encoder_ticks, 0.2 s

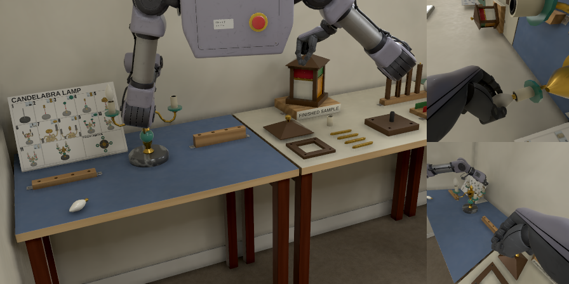R joints 4 47 129 83 -83 -6, 395 -256 376, -21 25 -94, 66 75 5, 0, tips 15 41 124, 21 52 125, 5 49 125, -12 41 60, -27 39 55. L joints -1 13 111 14 -46 -70, 555 355 293, 68 51 -53, -59 81 2, 26, tips 14 -26 124, 22 -67 125, 5 -66 125, -12 -43 56, -28 -40 50. Torso joints 710. Base. Camera -1339 68 831, 92 1 -40, -1 -100 -5
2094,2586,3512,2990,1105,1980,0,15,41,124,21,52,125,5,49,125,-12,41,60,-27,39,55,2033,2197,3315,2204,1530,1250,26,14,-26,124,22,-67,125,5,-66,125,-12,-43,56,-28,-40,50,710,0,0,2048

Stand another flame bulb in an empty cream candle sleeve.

2094,2586,3512,2989,1104,1980,0,16,45,123,21,49,124,5,49,124,-11,41,60,-27,39,55,2033,2200,3316,2209,1530,1254,11,16,-41,120,21,-59,123,5,-59,123,-12,-42,56,-27,-39,51,710,0,0,2048
